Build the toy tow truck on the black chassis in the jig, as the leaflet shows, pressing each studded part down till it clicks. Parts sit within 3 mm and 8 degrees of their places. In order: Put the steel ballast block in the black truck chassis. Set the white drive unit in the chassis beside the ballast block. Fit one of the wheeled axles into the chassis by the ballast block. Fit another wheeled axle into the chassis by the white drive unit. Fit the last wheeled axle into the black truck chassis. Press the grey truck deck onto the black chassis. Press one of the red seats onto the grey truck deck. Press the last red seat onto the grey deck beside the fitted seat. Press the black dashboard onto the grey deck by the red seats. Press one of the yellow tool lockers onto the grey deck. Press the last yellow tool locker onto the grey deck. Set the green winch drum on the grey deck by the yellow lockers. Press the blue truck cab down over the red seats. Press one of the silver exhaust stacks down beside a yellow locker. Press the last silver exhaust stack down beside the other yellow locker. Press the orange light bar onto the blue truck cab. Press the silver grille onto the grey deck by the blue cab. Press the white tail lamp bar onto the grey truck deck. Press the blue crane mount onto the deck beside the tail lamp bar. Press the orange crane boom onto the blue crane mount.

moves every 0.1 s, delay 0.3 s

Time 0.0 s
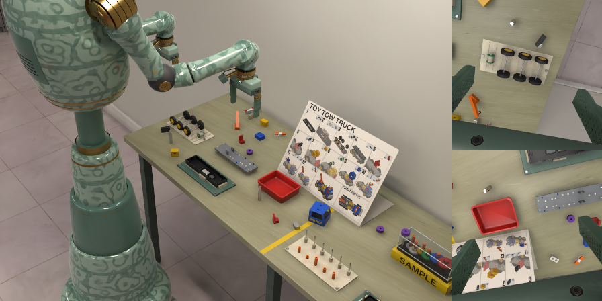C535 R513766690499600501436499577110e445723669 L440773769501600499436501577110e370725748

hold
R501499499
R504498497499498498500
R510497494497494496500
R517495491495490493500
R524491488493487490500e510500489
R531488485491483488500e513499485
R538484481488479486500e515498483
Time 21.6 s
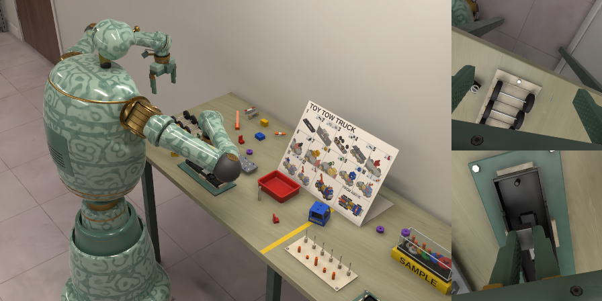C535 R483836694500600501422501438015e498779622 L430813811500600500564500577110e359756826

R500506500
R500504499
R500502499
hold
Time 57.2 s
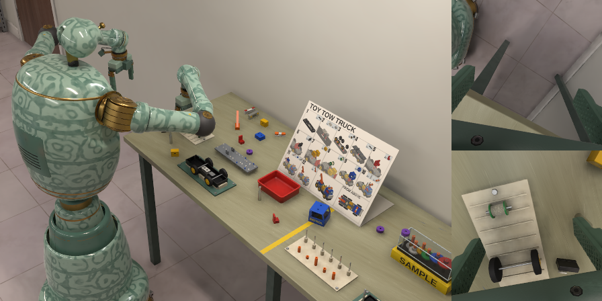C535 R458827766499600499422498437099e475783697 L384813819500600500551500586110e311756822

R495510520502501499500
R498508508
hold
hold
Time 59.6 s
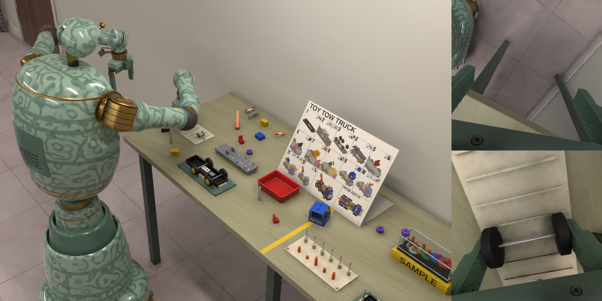C535 R453844786500600500422500437080e459790713 L384813819500600500551500586110e311756822

R500478497
R501466490
R503460480
R506464466
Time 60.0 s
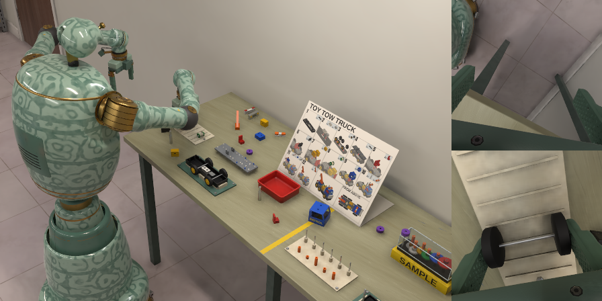C535 R453842786500600500422500438080e460789713 L384813819500600500551500586110e311756822

R508473455
R509483448
R509490446e525497453
R509495445
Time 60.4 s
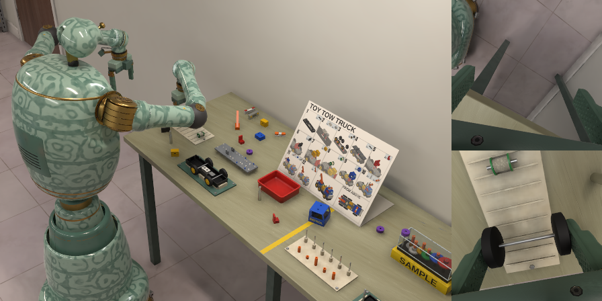C535 R455827776500600501422501438080e468783707 L384813819500600500551500586110e311756822

R509498445500500501500
R509500445
R509503444
R509506444
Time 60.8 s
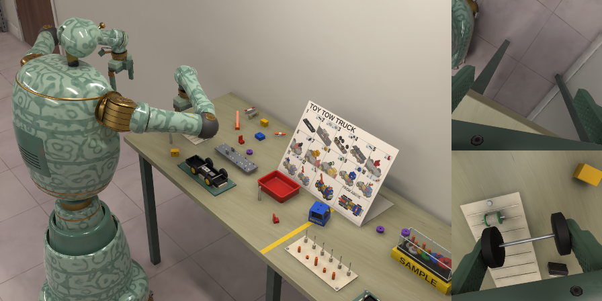C535 R458823754500600501422501438080e479781688 L384813819500600500551500586110e311756822

R509509446e500499444
R508515451e495501448
R507521459
R504521474
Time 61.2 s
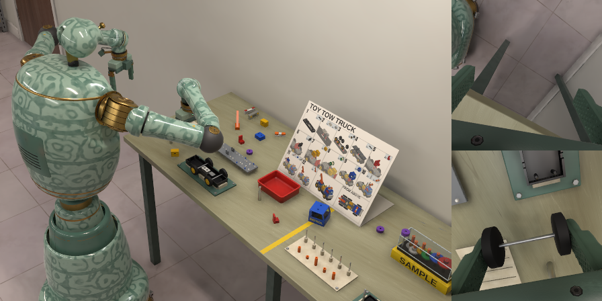C535 R462824731500600502422501438080e483780664 L384813819500600500551500586110e311756822

R502518487
R501510496
R500503499
hold
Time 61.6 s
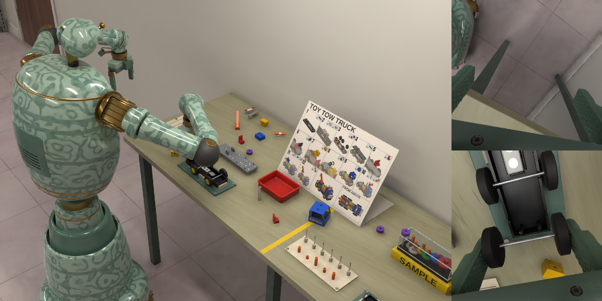C535 R464832717499600502422500438080e481781646 L384813819500600500551500586110e311756822

hold
R501499498499500501500
R502500496498499502500
R501506497
R500512499
R499515500
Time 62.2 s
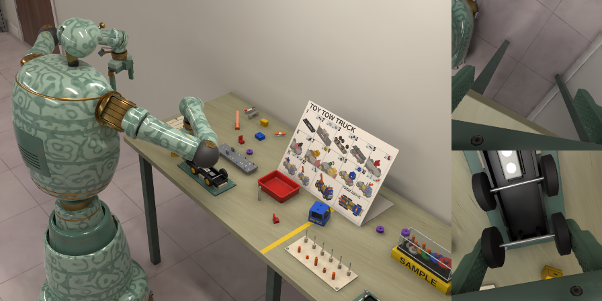C535 R465834716499600501422499438080e480781644 L384813819500600500551500586110e311756822

R500515499
R500512499
R500508500
R499506500
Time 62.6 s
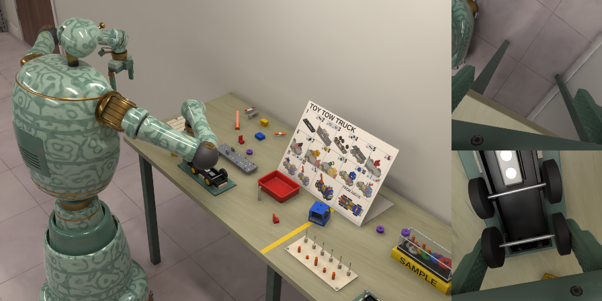C535 R465838716497600499422498437080e479783644 L384813819500600500551500586110e311756822

R500504500
R500502499
hold
hold
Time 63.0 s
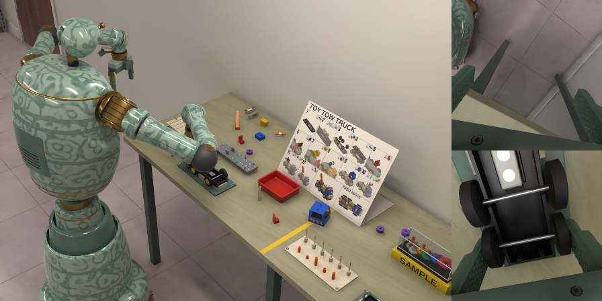C535 R465843716497600500422498437080e478785644 L384813819500600500551500586110e311756822

R500501500500500500514
hold
hold
hold
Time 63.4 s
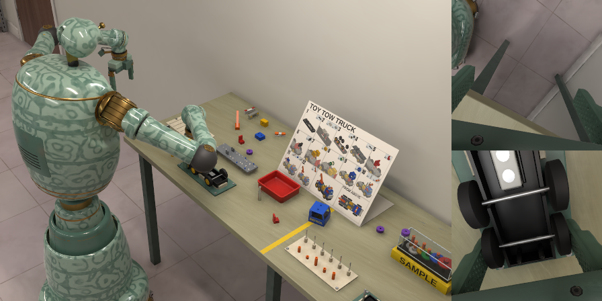C535 R465843715498600500422498437080e478785644 L384813819500600500551500586110e311756822

R499499499
hold
hold
hold
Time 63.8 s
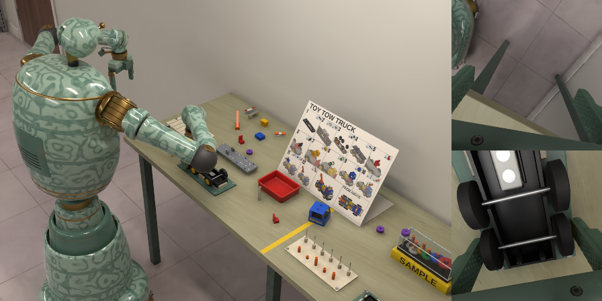C535 R465844716498600500422498437094e478785644 L384813819500600500551500586110e311756822

hold
hold
hold
R500490500
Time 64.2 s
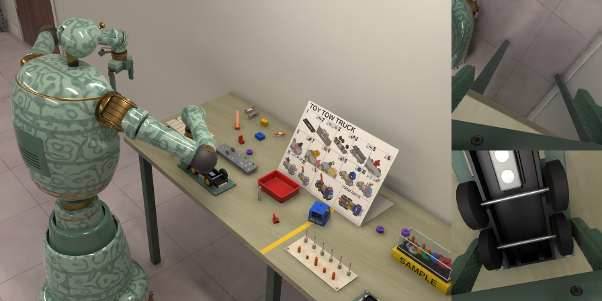C535 R465843715498600500422498437094e478785644 L384813819500600500551500586110e311756822

R501478500
R503464501
R507458501
R516465503500500499500
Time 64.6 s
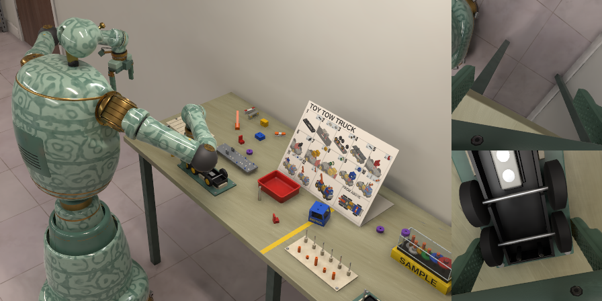C535 R465841715498600500422498437094e479785644 L384813819500600500551500586110e311756822

R527479505
R539493507
R548503508500501500478
R553507508
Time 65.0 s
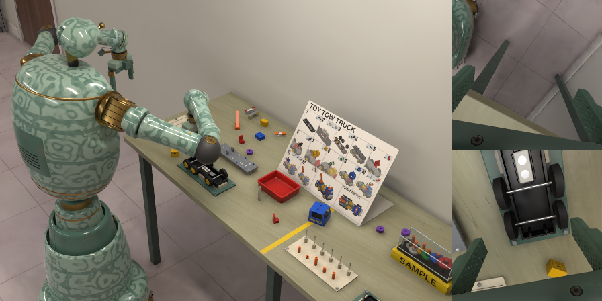C535 R470826716499600500422499437094e482777644 L384813819500600500551500586110e311756822

R553508509
R550509509
R545509508500500498500
R532511505e498511513
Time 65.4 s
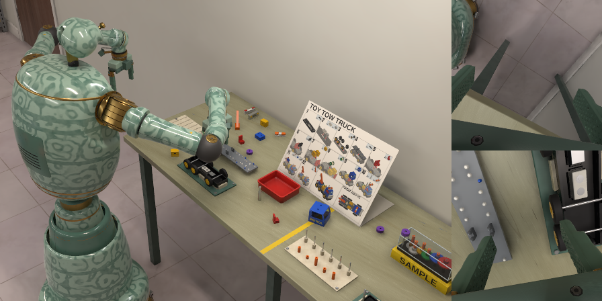C535 R490827720498600500422498438072e482777647 L384813819500600500551500586110e311756822

R519512503
R508509501
hold
hold
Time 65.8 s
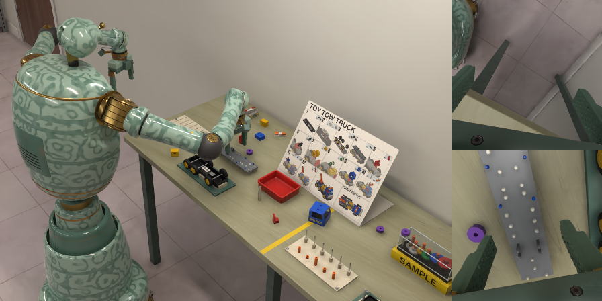C535 R507831722499600499422499438072e482780654 L384813819500600500551500586110e311756822

hold
R499510499
R499521499
R499524499
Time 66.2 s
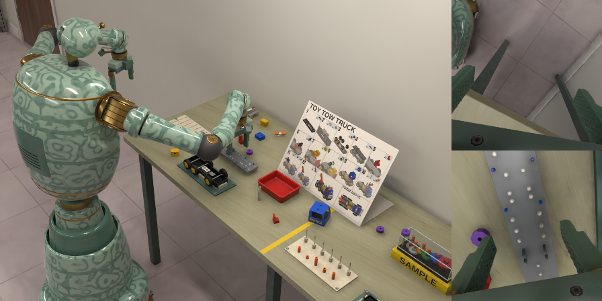C535 R508833723500600500422499438072e482782655 L384813819500600500551500586110e311756822

R500520500501500499492
R500516500
R499511500
R499506500500500500500
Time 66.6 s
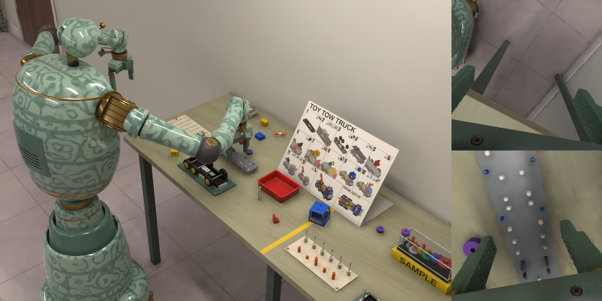C535 R508841723500600500422499438072e481785655 L384813819500600500551500586110e311756822

R500503499
hold
hold
R500499500500500500460
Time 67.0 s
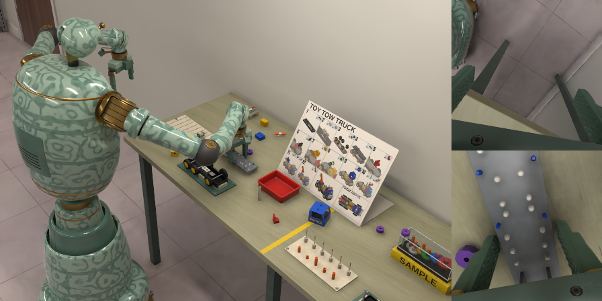C535 R508845723500600500422500438064e480787655 L384813819500600500551500586110e311756822

R500499500500500500460
R500499500500500500490
R499499500500500500490
R499499500500500500490
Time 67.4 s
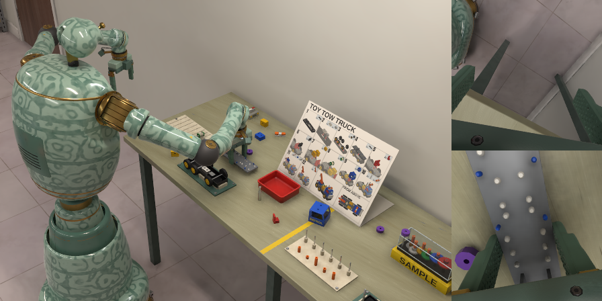C535 R508846723500600500422500438055e480787655 L384813819500600500551500586110e311756822

hold
hold
hold
R500500499
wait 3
R499489499
R497479497
R487469490
R476466481
R467468472501500501500
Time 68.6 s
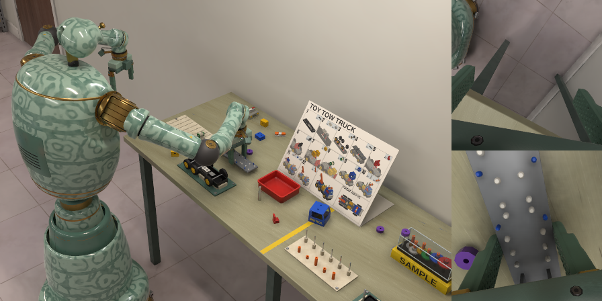C535 R508844722500600500422500438055e480787655 L384813819500600500551500586110e311756822

R463476469
R465491470
R471506476
R482515485
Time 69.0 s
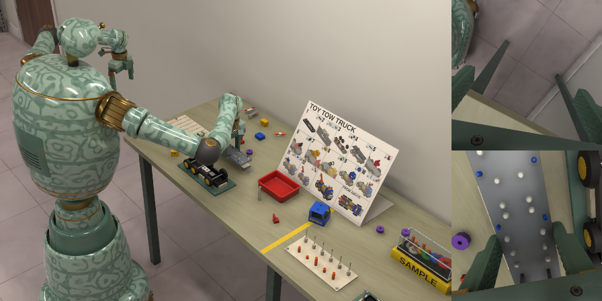C535 R499831716501600501422501438055e481779644 L384813819500600500551500586110e311756822

R492517494
R497511498
hold
hold
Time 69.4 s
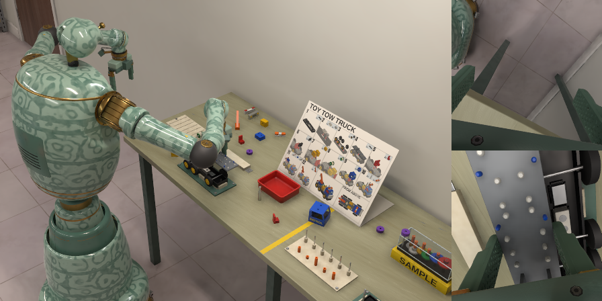C535 R487832706500600501422501438055e478773633 L384813819500600500551500586110e311756822

hold
R492500494
R484500488499500499500
R480499484
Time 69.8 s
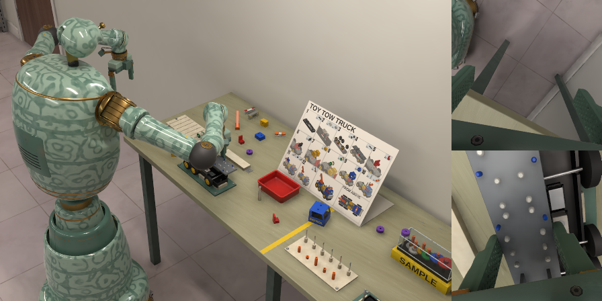C535 R487834705500600501422500438055e478774633 L384813819500600500551500586110e311756822

R482500485498499499500
R489508491
R496515497
R499513500
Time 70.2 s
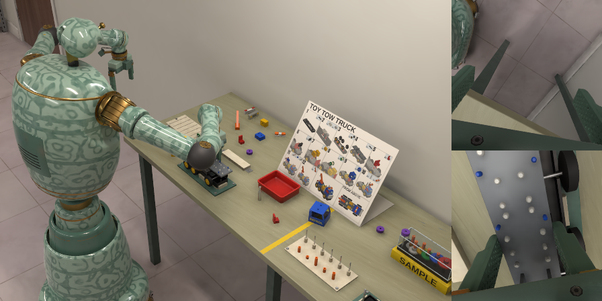C535 R481834701501600500422501438055e477771629 L384813819500600500551500586110e311756822

R500507499
R500505499
R500507500
R500509500
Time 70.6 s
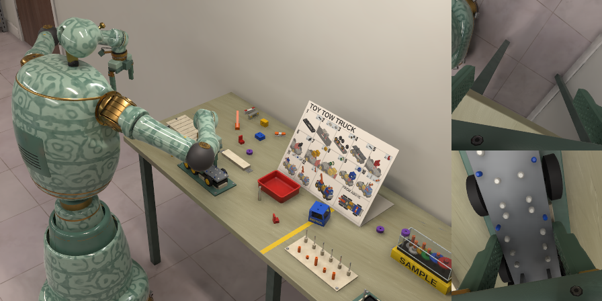C535 R479839699501600499422500437055e476772628 L384813819500600500551500586110e311756822

R500511499
R500513499
R500514500
hold
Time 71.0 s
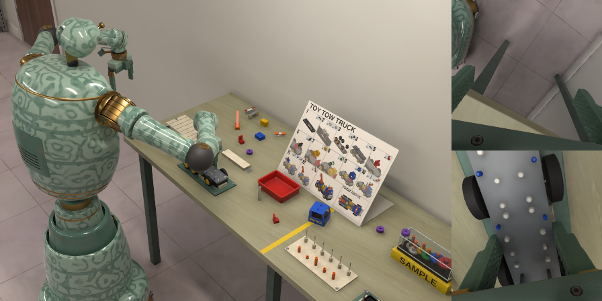C535 R479840699501600499422500437055e476772628 L384813818500600500551500586110e311756822

hold
R500508500
R499502499
R499501500
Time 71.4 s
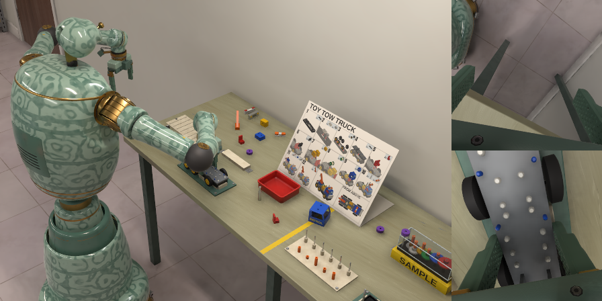C535 R479840699501600499422500437055e476773628 L384813818500600500551500586110e311756822

R499500500500500500510
R499500500500500500507
hold
hold
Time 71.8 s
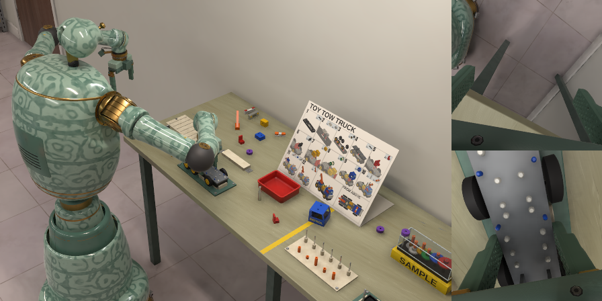C535 R479840699501600499422500437055e476772628 L384813819500600500551500586110e311757822

hold
hold
R500490500
R502479498500501500500
R509469490501504500500
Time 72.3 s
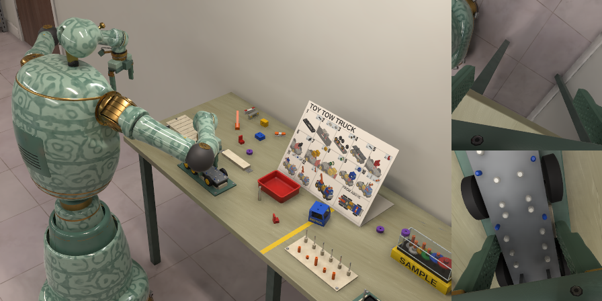C535 R478841699501600499422500437062e476772628 L384813819500600500551500586110e311756822

R518467481501506500500
R528472470500507500500
R535482463500508501474
R539490460500508501500
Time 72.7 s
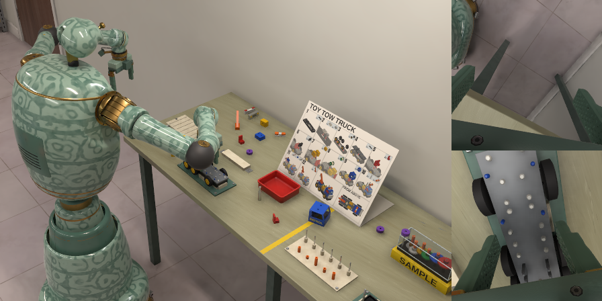C535 R480833697501600499421500439062e476768626 L384813819500600500551500586110e311756822

R540494459500507500500
R540496458500507500500
R539497459500508500500
R539498459500508500500
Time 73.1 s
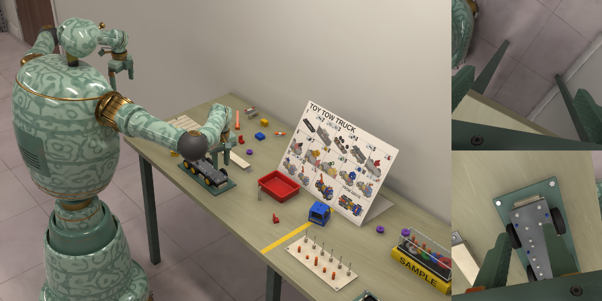C535 R494825683500600499414500448036e471752616 L384813819500600500551500586110e311756822

R540499458500507499500
R540500459500507499500
R539500459500508500500
R539503459500508500500
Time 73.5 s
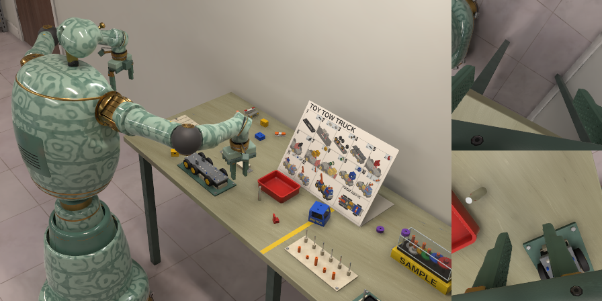C535 R510824666500600500409499458036e467744613 L384813819500600500551500586110e311756822

R538507461500507499500
R535515464499507499500
R530520469499507500500
R520522480500506500500
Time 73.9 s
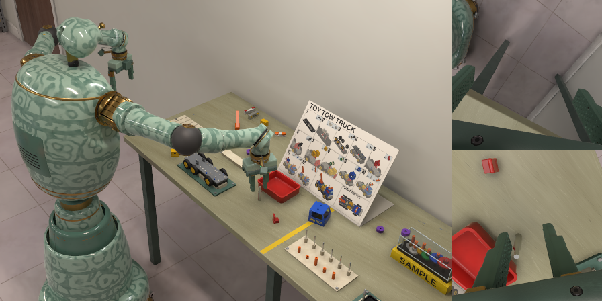C535 R527824648500600500405500468036e468746613 L384813819500600500551500586110e311756822

R509519491500504499500
R502512497499502499500
hold
R500501501
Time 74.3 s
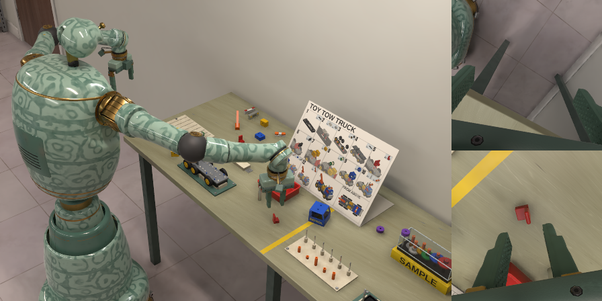C535 R540831635499600501403500477036e472756618 L384813819500600500551500586110e311756822

hold
R500501501
R500509501
R500518502500499500500
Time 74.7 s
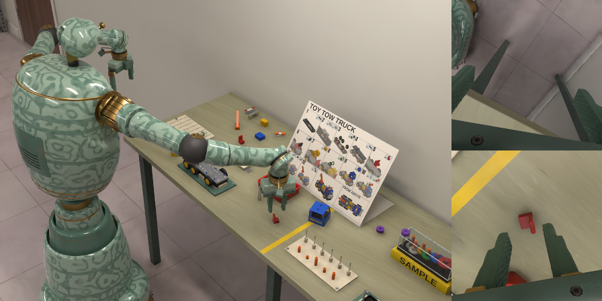C535 R540834634500600500402500479036e473757619 L384813819500600500551500586110e311756822

R500524501
R500525500500499500492
R500520499
R500513500
